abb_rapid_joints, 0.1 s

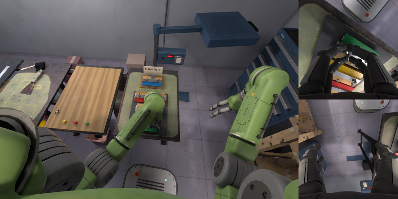R joints 18 -31 96 51 111 158 3, 433 -311 204, 0 0 -100, 0 100 0, 126, tips 18 -74 147, 18 74 147, -18 74 147, -18 -74 147. L joints -27 -33 69 65 45 -127 16, 386 41 51, 0 0 -100, -56 83 0, 0, tips 19 3 146, 18 -8 146, -18 -6 145, -18 8 146. Torso joints 748. Base. Camera 99 11 780, 52 9 -85, 17 -99 0
T_ROB_R: MoveAbsJ [17.8,-31.0,96.2,51.2,110.9,158.3,3.2], vmax, fine, tool0;
T_ROB_R: g_MoveTo 126.1;
T_ROB_R: Set_thumb [18.4,-73.8,146.7];
T_ROB_R: Set_index [18.4,73.7,146.7];
T_ROB_R: Set_middle [-18.4,73.7,146.7];
T_ROB_R: Set_ring [-18.4,-73.7,146.7];
T_ROB_L: MoveAbsJ [-27.2,-32.9,69.0,65.3,44.7,-126.6,16.2], vmax, fine, tool0;
T_ROB_L: g_MoveTo 0.0;
T_ROB_L: Set_thumb [18.7,3.4,146.1];
T_ROB_L: Set_index [18.4,-7.8,146.5];
T_ROB_L: Set_middle [-18.4,-6.5,145.4];
T_ROB_L: Set_ring [-18.4,8.4,146.2];
Set_torso [747.7];
Set_base [0.0,0.0,0.0];

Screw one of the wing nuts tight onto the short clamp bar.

T_ROB_R: MoveAbsJ [17.8,-30.9,96.2,51.1,110.9,158.3,3.2], vmax, fine, tool0;
T_ROB_L: MoveAbsJ [-27.0,-30.7,64.7,68.5,45.9,-128.4,-13.4], vmax, fine, tool0;
T_ROB_L: Set_thumb [18.7,-3.7,143.1];
T_ROB_L: Set_index [18.4,3.9,141.2];
T_ROB_L: Set_middle [-18.4,2.6,141.8];
T_ROB_L: Set_ring [-18.4,-3.1,141.4];
Set_base [0.1,0.2,0.0];
